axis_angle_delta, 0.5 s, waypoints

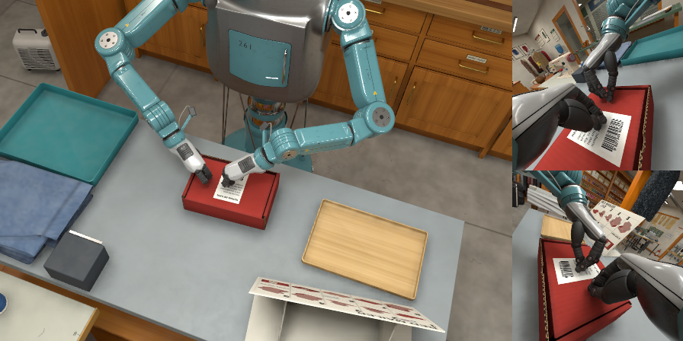R 532 -29 87, -12 32 -94, 70 70 15, 0, tips 15 47 123, 23 51 125, 5 50 122. L 522 38 85, -9 -32 -94, -75 64 -15, 0, tips 12 -56 119, 20 -47 123, 5 -42 119. Base. Camera 1305 332 1337, -55 -15 -82, -31 95 3

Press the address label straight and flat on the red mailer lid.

right position: -0.1 -0.2 -0.9; rotation: -0.63 0.77 -0.06 0.9; gripper: 0.0; thumb: 0.4 2.3 -1.2; index: -0.4 -1.8 -0.9; middle: 0.0 -0.5 -0.1
left position: -4.3 2.0 -1.1; rotation: 0.00 0.99 -0.10 1.0; thumb: 0.6 -1.5 -0.8; index: 0.0 1.1 -0.6; middle: 0.0 0.1 0.1
base: 0.0 0.0 0.0
